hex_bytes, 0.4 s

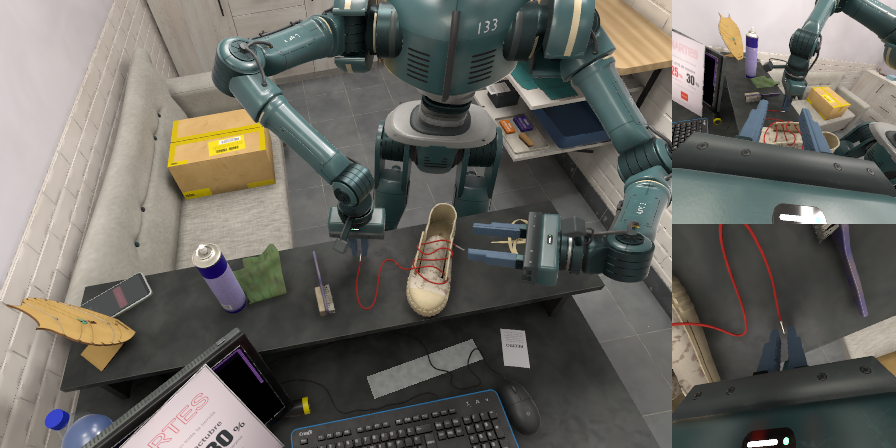R -18 758 518, 1 100 1, -99 1 12, 11. L 186 594 409, -92 20 33, 34 0 94, 44. Base. Camera 785, -7 79 61, 100 9 0

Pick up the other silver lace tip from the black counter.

8007F9870800800800E6980080080080080080098D800800800
